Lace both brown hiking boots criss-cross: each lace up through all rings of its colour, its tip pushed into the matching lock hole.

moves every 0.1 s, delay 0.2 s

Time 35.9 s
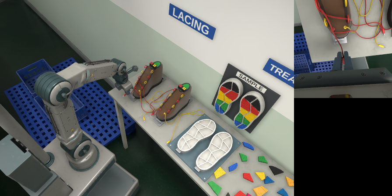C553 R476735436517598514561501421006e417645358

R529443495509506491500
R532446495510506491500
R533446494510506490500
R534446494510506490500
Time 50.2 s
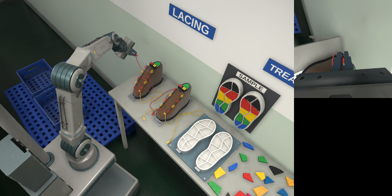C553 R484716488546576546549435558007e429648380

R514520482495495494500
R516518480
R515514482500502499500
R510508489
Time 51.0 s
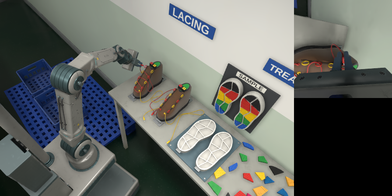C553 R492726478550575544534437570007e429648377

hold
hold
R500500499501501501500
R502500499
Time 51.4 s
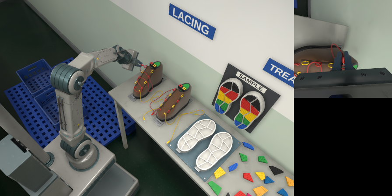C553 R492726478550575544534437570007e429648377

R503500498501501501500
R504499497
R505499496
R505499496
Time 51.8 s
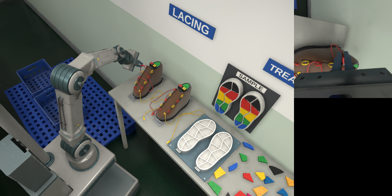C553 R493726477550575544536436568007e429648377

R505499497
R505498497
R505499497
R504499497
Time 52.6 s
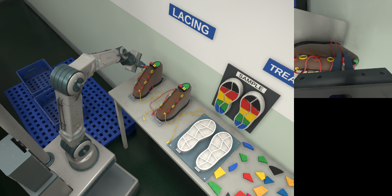C553 R497726475550575544536436568007e430648376

hold
R500500500500500500518
hold
hold
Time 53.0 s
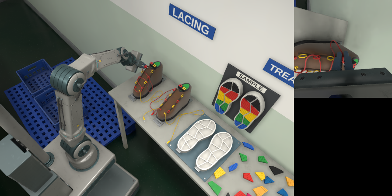C553 R497726474550575544536436568024e430648376

hold
hold
R503498497506509505500
R508495494513520512500
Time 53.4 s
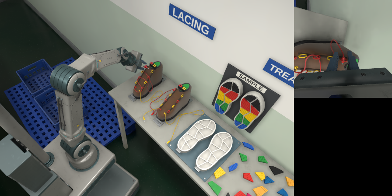C553 R497726474550575544536436568025e430648376

R511497491511517511500
R511501490505508505500
R507503493
R503501497500500500475
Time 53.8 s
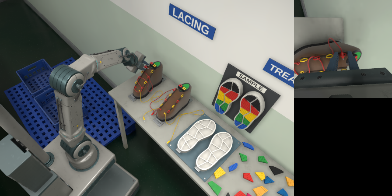C553 R501725471549575544556434550025e430647374

R501500499
hold
hold
hold
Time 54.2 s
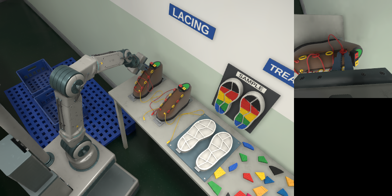C553 R502725470549575544556434550006e430647374

hold
hold
hold
R505499493
R508496486500501501500
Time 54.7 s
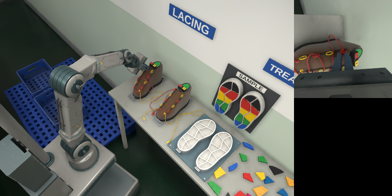C553 R502725470549575544556434550006e430647374

R501489483501506506500
R488486483502512512500
R478492479503518516500
R473504473503522519500
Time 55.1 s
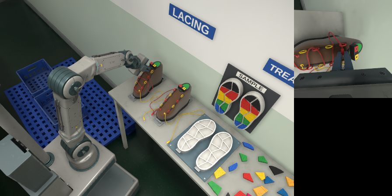C553 R503722465548577542563437545006e427646370

R469519469503526522500
R466530466502530524500
R465534465500533524500
R465534465498535523500
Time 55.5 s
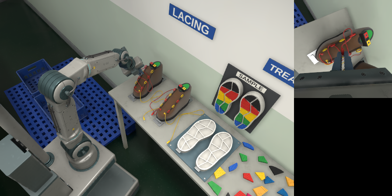C553 R490726453536588532589457515006e421645364

R465535466497535521500
R466536466495536519500
R468538468494536517500
R472540473493535516500
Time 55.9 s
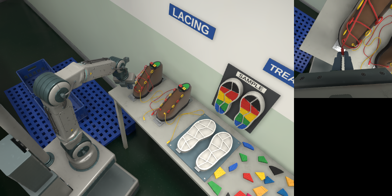C553 R475741439518597516594488467006e420645362

R481536482493528512500
R492529491494519508500
R503521503497510504500
R511514510
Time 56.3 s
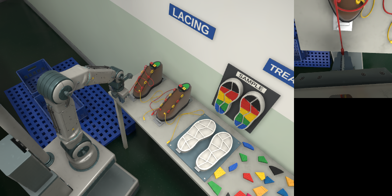C553 R465756429502600501571499429006e425646368

R510507509
R504502503501500500510
R500500500501500499509
hold
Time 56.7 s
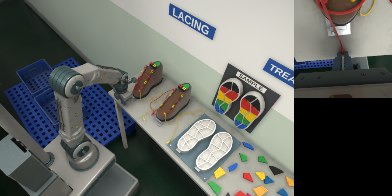C553 R468762432500600500566500425007e430647373

hold
R501499501
R508499507
R514500512
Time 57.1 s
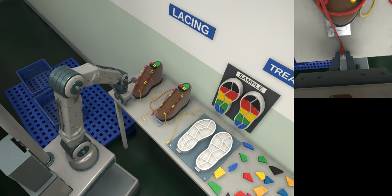C553 R468762432500600500566500425015e430647373

R511502510
R504503504
R500503500500500500500
hold
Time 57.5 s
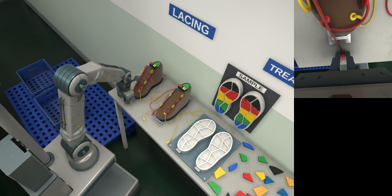C553 R472762435500600500566500425015e433648376

hold
hold
R500500500500500500485
hold
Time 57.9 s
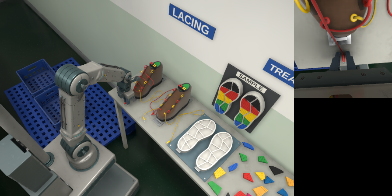C553 R472763435500600500566500425015e433648376

hold
hold
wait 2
R496487499499501498500
R493472498498503495500
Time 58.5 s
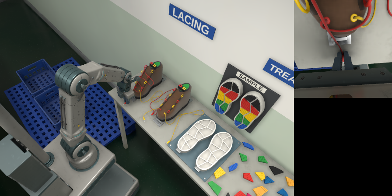C553 R472763435500600500566500425007e433648377

R488455497496506491500
R487445497495507489500
R485439497496506489500
R485438497498505489500
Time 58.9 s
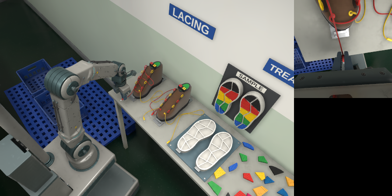C553 R467745434511599495560489421007e423646368

R485439497501504488500
R485439497503502488500
R488438500505501488500
R492438504506501488500
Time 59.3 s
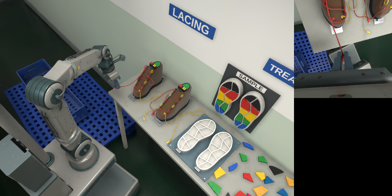C553 R461719433528596494553480418007e413645355

R499439511507501488500
R506441517507501488500
R515445525507500488500
R522449531507500488500
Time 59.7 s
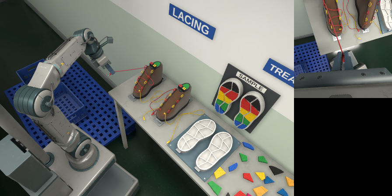C553 R460692437545590503548479415007e409645350

R528454535507501488500
R531458538508501487500
R533459539508500487500
R533459539508500487500
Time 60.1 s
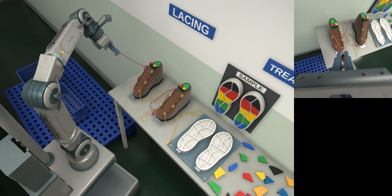C553 R470672451560580510543479412007e415645360

R534460540508501487500
R534461540508501487500
R533462540508500487500
R531465539508500488500
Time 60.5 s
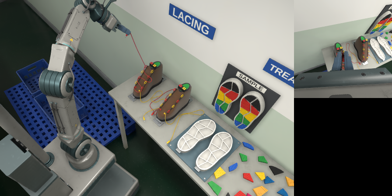C553 R484655467573566517538482409007e424647375

R524481537507500489500
R516501534506500491500
R505525529506500490500
R497545526507500489500
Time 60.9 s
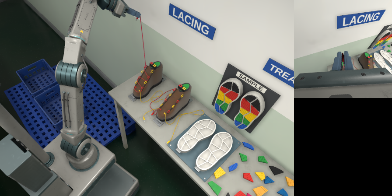C553 R494646482582552523535485407007e430651388

R492556523508500488500
R490559522509500488500
R491561519509500488500
R494562514509500488500
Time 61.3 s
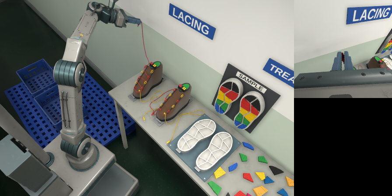C553 R492668492590534527532490406007e427651388

R500563505509500488500
R505560497509500488500
R511548488507499490500
R516533482505499493500
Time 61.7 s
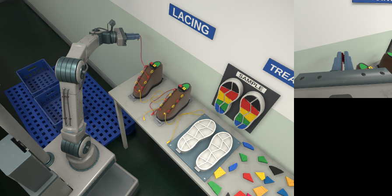C553 R491694494595513530531495405007e427653395

R521520476504500496500
R524512475503500497500
R525509475502499498500
R524508474502499498500
